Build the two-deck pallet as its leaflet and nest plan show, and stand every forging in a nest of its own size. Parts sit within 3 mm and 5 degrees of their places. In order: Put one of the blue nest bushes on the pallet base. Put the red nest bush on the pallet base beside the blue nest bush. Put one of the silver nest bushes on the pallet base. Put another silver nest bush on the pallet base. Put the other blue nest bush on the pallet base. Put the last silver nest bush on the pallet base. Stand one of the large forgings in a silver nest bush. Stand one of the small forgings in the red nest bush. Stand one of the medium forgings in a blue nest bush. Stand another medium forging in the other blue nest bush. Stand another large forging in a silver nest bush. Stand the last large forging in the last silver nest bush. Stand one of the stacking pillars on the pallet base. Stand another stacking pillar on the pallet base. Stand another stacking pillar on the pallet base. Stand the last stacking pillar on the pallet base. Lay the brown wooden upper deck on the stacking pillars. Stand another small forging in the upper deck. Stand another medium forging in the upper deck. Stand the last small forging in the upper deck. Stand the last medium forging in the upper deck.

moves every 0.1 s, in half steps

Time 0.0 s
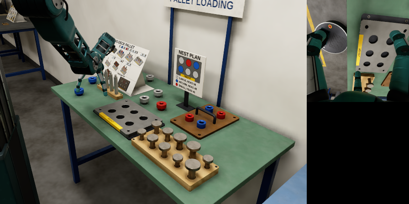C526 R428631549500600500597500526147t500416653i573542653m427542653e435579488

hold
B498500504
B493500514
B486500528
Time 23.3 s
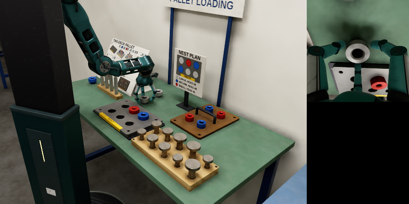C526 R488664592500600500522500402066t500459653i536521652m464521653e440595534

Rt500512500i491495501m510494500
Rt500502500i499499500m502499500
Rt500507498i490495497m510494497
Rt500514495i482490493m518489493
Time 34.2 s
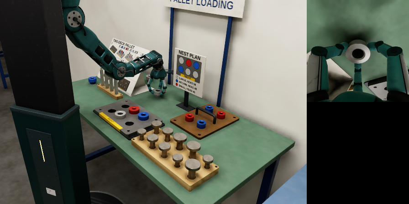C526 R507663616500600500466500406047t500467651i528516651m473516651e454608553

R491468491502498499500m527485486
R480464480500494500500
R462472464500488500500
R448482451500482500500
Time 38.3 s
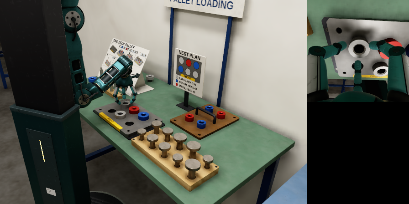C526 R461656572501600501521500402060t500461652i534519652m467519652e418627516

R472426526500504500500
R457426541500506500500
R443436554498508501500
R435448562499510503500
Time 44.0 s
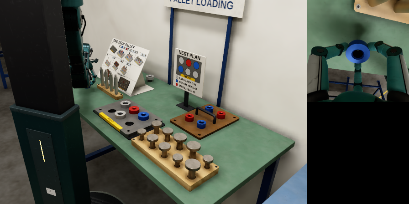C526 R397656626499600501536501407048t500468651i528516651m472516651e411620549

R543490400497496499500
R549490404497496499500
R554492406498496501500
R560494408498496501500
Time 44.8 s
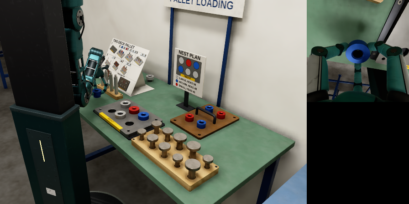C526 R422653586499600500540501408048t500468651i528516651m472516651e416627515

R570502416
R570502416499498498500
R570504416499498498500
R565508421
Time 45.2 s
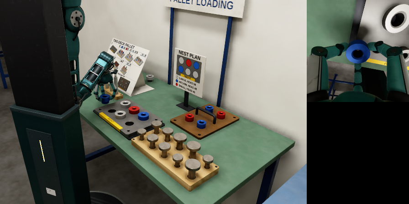C526 R437654568499600501541501409048t500468651i528516651m472516651e410627505

R557510431497498499500
R544510446
R533512461
R521510478
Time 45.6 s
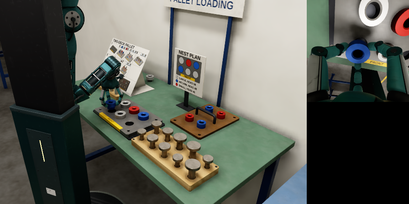C526 R445656558500600500542500409048t500468651i528516651m472516651e404626506

R509504491
hold
hold
hold
R502506499
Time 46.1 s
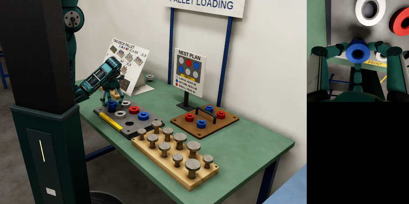C526 R446657557500600500542500409048t500468651i528516651m472516651e404626506

R502512499
R502514499
R500516500
R500520500
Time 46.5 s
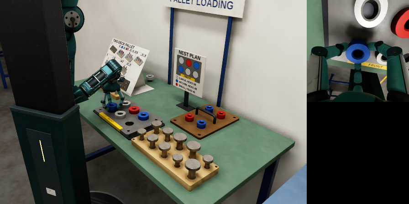C526 R446660557500600500542500409048t500468651i528516651m472516651e403626506

R500522500
R500518500
R500512500
R500506500
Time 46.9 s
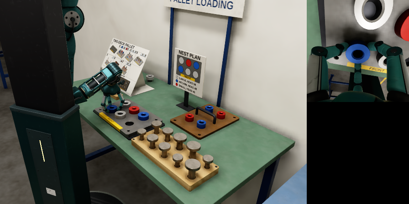C526 R446664557500600500542500409048t500468651i528516651m472516651e402626505

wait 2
Rt500511497i486492495m514491495
R500500500t500499500i499500500m501500500
R500498500i501500500m499500500
R500498500t500499500i501501500m499501500
R500490500t500499500i501501500m499501500
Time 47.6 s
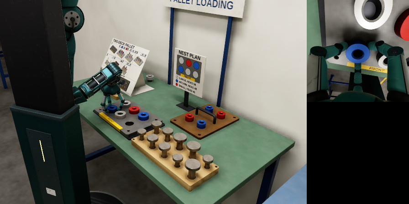C526 R446663557500600500542500409053t500465652i530517652m470517652e402626505

R501478502t500498500i502501500m498501500
R498464510502502499500t500491500i507504500m493504500
R495456522500506500500t500487500i511506500m489506500
R489454549500508500500
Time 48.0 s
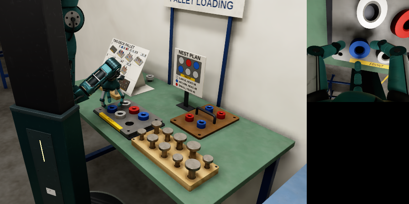C526 R445656559500600500540500408068t500457652i537521652m464521652e405626506

R482454574501512502500
R478454584501514502500t500498501i502501501
R477456587500514500500i501501501
R477458587500514500500
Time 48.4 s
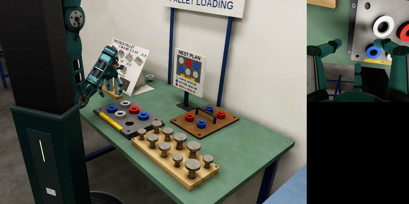C526 R441647576500600500531500405080t500451653i542524652m459524652e416627515

R478460584501512502500
R484472566503510501500
R488488547502508499500
R494496525
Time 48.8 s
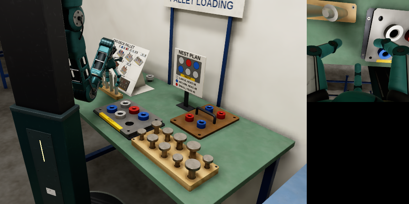C526 R437641591500600500523500403080t500451653i542524653m458524652e421626528

hold
R500500500
hold
B499500499
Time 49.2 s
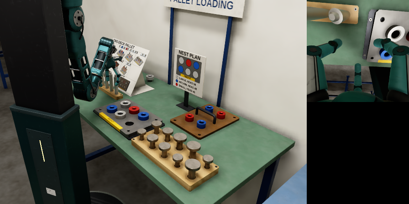C526 R437641592500600500523500403080t500451653i542524653m458524652e422626528

B495500489
B487500472
B479501459
R501496493 B477501458
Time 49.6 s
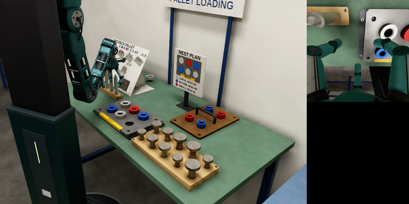C526 R443641585500600500515500401080t500451653i542524653m458524652e422626523

B482500468
B491500484
R500504509 B502500489
B515500479
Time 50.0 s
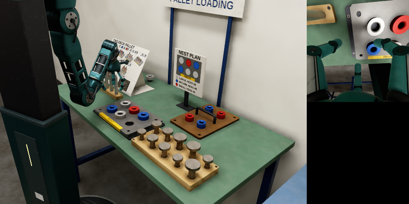C526 R446640577500600501509501400080t500451653i542524653m458524652e422626517

B527499459
R505502502 B536498440
B542497430
R504502500501502502500 B546496428
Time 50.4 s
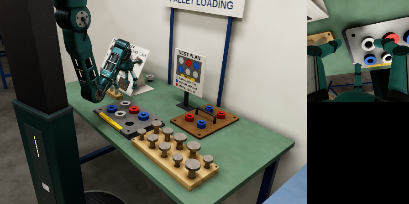C526 R466641583500600500495500400080t500451653i542524653m458524652e434626527

B547496428
B544496434
B537497445
B528498459
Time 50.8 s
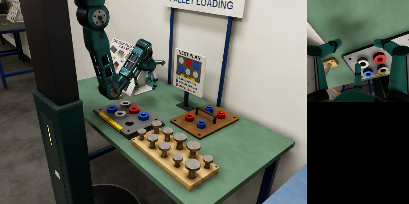C526 R494641586500600500475500403080t500451653i542524653m458524652e451626536

B517498476
R494496496
R493496499499498498500
hold
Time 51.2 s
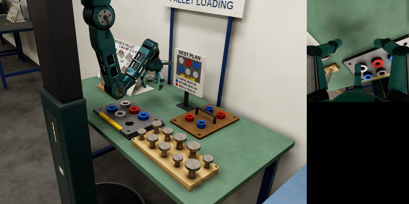C526 R500641585500600500471500404080t500451653i542524653m458524652e455626538

R498500501500500500500
hold
hold
hold
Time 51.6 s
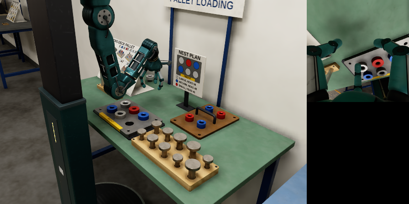C526 R500641586500600500472500404080t500451653i542524653m458524652e455626538

hold
R498494514504496498500 B500500500
R498490534510494498500
R498490555516490497500
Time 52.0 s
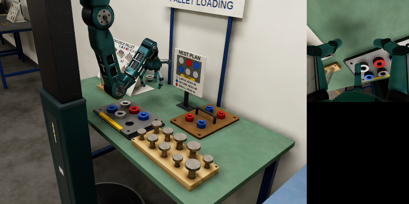C526 R499640589501600504474504404080t500451653i542524653m458524652e455626539

R497494571521486497500
R498498584524484496500
R502502593529482496500
R506504598530480498500
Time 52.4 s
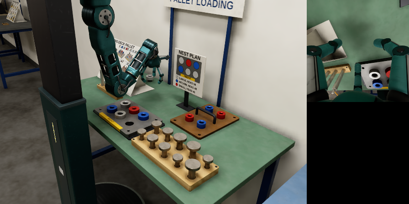C526 R499639607502598520485520403080t500451653i542524653m458524652e457625541

R511508598530482500500
R514514596529482500500
R519518597529482502500
R519518597528484503500
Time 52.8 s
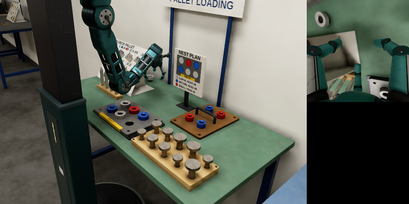C526 R501642628497592540498540408080t500451653i542524653m458524652e461623547

R516520596526486504500
R510520596525488502500
R504520599524490500500
R493516597522492499500
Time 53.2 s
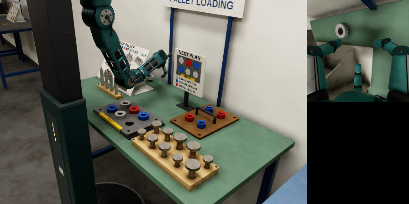C526 R503646650490583554506555417080t500451653i542524653m458524652e467620555

R482514598522492499500
R472512595521494497500
R468512591521496497500
R468512580516498497500
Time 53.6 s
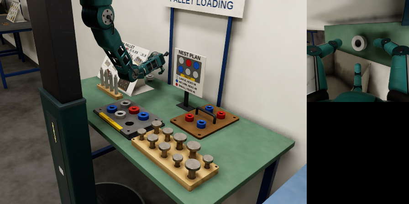C526 R498648670488575565510566426080t500451653i542524653m458524652e469615566

R473512567514500498500
R480514548510500498500
R487516530506500499500
R493510514
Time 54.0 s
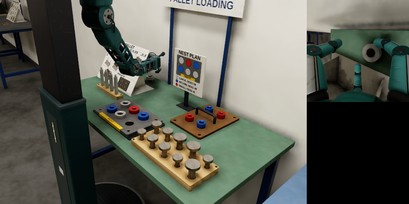C526 R493651682488570570511571431080t500451653i542524653m458524652e469610573

R499504503502500499500
R500498500
hold
hold
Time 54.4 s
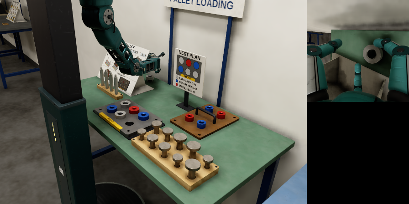C526 R493651682488570571511572431080t500451653i542524653m458524652e469610573

hold
R501508497
R501518497
R501528497500498500500
